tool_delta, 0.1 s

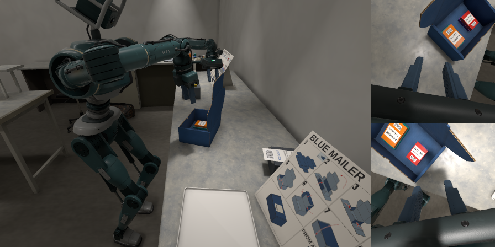R 6 300 773, 15 98 12, 54 2 -84, 37. L 150 329 1135, 3 83 -56, -97 -10 -20, 34. Base. Camera 551, -2 47 88, 100 4 0

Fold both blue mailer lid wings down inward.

R498514485503500481500 L511491497492503516500 B500500500
